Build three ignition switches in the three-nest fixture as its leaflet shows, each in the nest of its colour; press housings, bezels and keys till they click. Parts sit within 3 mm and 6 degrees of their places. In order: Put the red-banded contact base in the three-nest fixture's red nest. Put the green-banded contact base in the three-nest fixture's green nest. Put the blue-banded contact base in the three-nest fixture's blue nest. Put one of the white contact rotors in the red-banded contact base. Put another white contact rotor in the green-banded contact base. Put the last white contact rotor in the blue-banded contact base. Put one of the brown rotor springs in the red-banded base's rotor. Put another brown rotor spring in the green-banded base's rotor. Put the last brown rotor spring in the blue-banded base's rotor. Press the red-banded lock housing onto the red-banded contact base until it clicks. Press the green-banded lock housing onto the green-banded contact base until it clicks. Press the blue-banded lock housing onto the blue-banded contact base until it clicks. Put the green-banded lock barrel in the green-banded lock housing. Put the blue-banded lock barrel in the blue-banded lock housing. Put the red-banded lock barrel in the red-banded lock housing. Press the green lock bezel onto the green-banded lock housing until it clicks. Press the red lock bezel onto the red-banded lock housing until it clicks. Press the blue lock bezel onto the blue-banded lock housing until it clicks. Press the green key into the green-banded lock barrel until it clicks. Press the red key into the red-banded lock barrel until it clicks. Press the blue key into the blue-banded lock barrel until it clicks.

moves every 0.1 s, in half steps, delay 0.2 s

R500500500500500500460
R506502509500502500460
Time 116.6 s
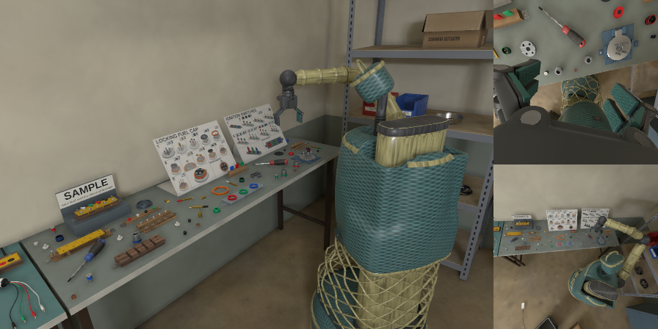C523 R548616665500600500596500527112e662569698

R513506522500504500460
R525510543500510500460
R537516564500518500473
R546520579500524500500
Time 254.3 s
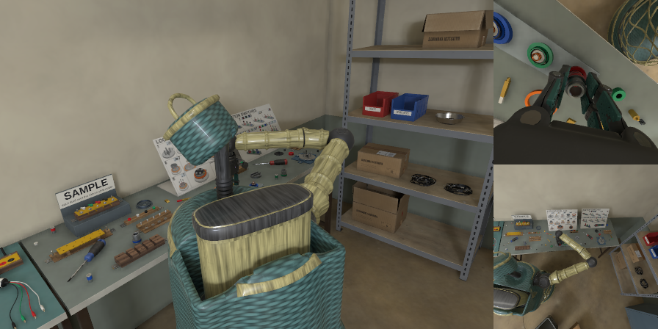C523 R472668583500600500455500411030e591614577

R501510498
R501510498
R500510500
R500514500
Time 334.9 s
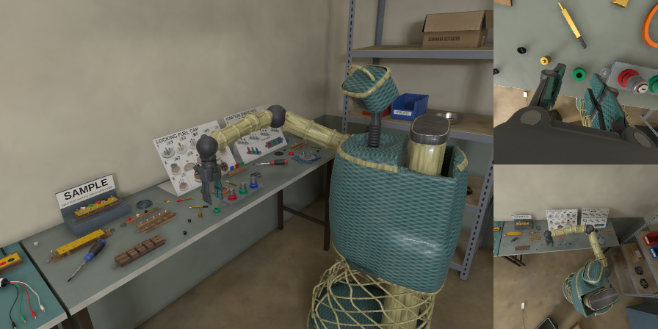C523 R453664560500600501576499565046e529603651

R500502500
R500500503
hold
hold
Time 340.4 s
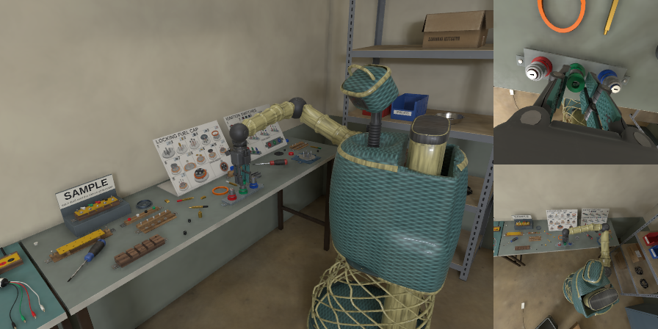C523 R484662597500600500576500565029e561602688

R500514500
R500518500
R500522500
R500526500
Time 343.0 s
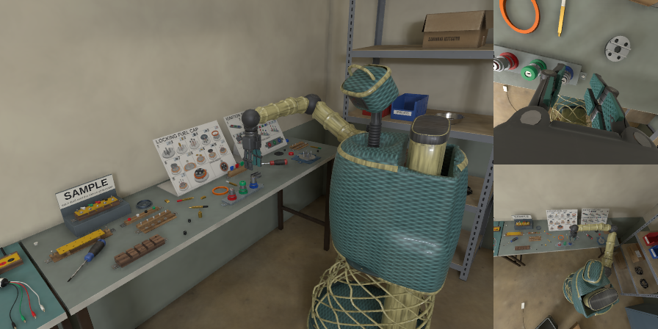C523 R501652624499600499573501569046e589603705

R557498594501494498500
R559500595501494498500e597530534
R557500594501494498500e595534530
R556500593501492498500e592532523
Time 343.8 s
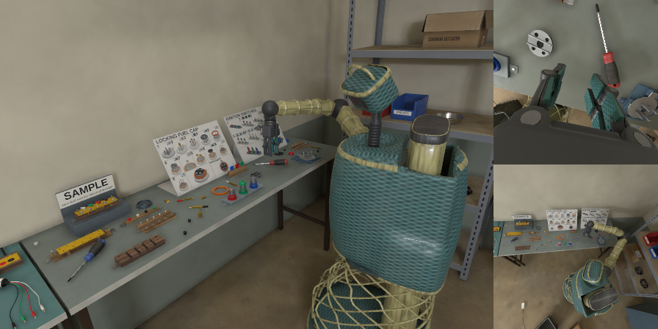C523 R525652664500600499566501575046e627614718

R557500594501492498500
R557502594501494498500e573534499
R557504594501494498500
R557508594503494500500
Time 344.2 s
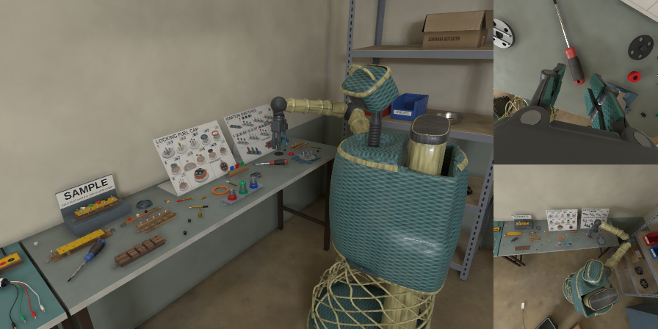C523 R538652685499600499561501579046e648620719

R556512593503496500500
R555516590501496498500
R550526581501496498500
R540534567
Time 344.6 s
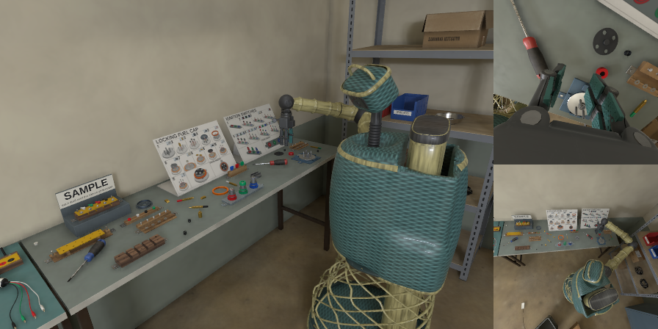C523 R551654706500600499558501581046e664627718

R525536543503498500500
R512534521
R504526505
R500516500
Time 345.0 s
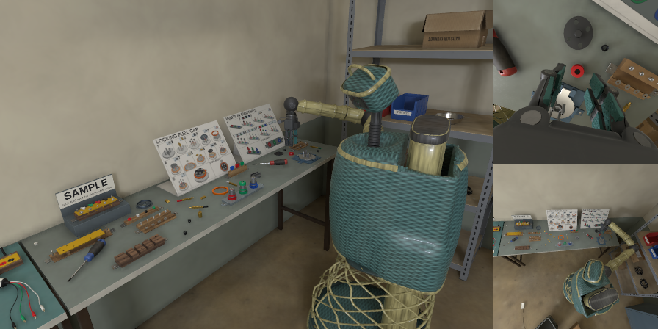C523 R559663719500600500556501583046e675632716

R500508497
hold
hold
hold
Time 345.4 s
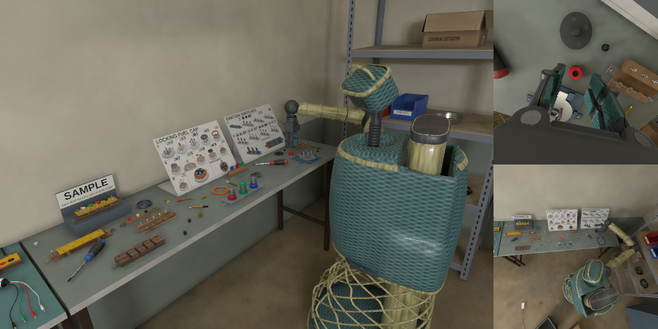C523 R559665719500600500556500583046e676633716

R497510500
R496522499
R496532499
R498538499
R500534497
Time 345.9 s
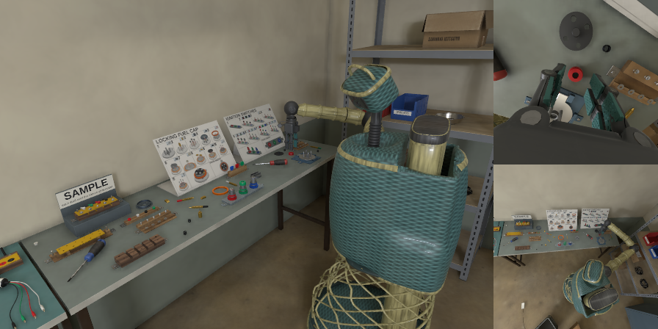C523 R558668719500600500557500583046e676633716

R501526498
R498518499
R498514499
hold
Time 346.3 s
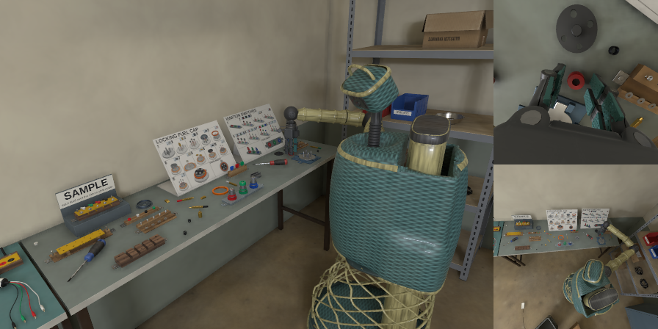C523 R558675719500600500557500582046e676635716

R501500498
hold
hold
hold
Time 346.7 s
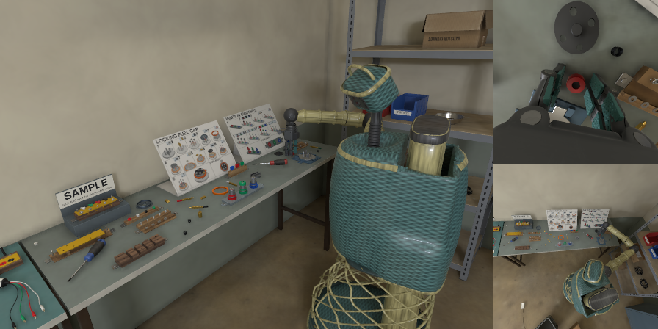C523 R558677719500600500557500583046e677635716

R500496500
hold
hold
hold
R500500497500500500472
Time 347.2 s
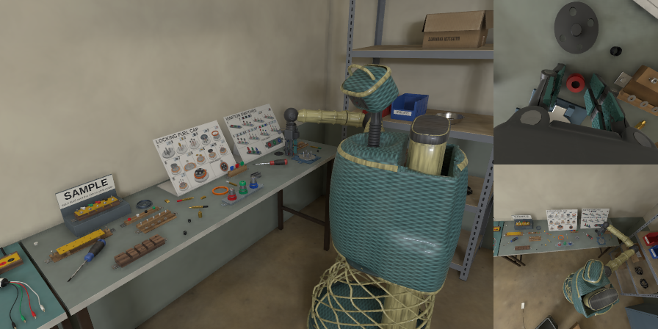C523 R558677719500600500557500583046e677635716

hold
hold
hold
hold
hold
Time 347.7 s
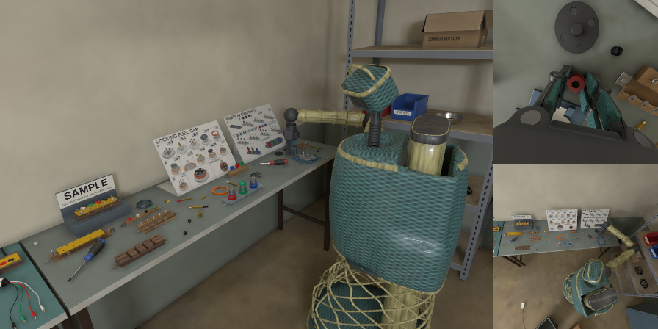C523 R558677719500600500557500583029e677635716

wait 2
R498482499
R496462495
R485440479e478490506
R474430461
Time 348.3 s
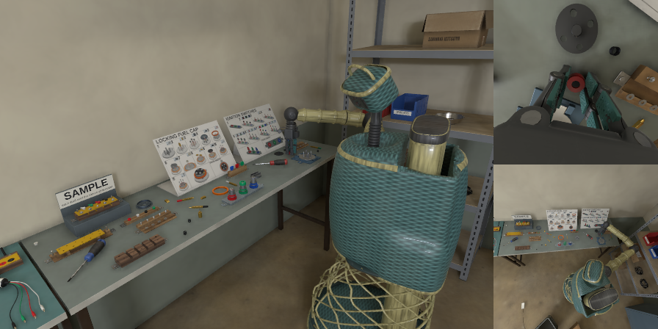C523 R558673719500600500557500583029e676634716

R461434442
R450444426
R443456416
R441468415
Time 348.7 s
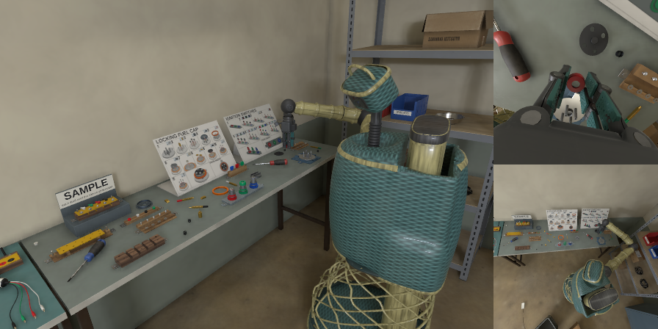C523 R550659707500600500557500582029e666629718

R441476412e422472507
R439482411e424474506
R439486411e419472502
R440488409
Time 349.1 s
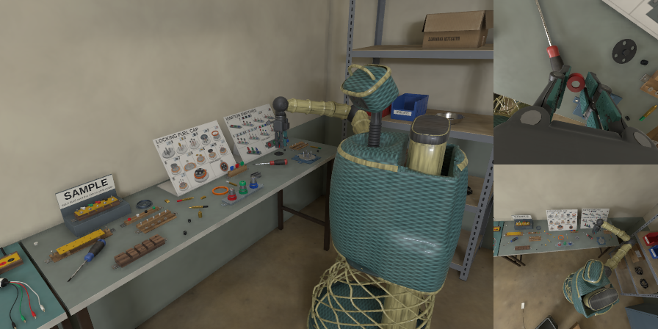C523 R537653688500600501557499582029e649622719

R439492408
R438494409
R438496409e411474489
R440498409e406482486
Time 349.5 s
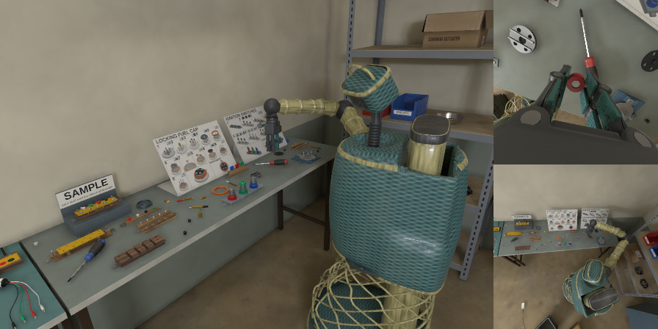C523 R523651668500600501557499582029e629614718

R439500411e407480481
R439500411
R439500411
R439500408
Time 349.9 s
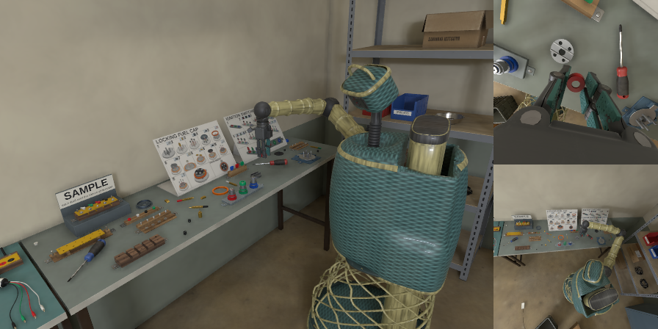C523 R510651648500600501556499583029e608609713

R439502408
R439500411e406486458
R439500411
R439500411
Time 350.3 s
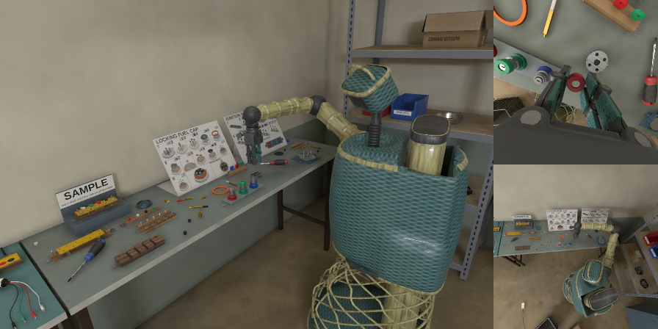C523 R498651630500600501556499583029e592604707

R439500411
R439502411
R438506412e417496441
R440508413
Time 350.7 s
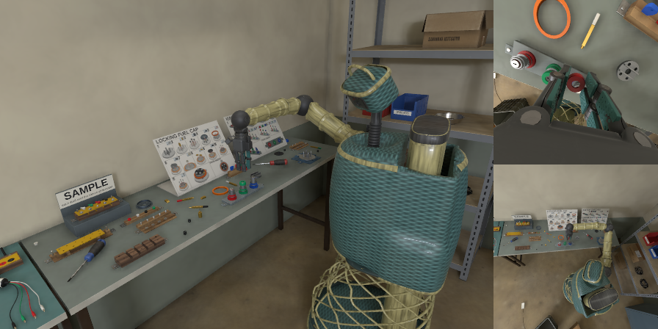C523 R483651607500600501556499583029e567600692

R445514420
R454518431
R467520453
R482522474
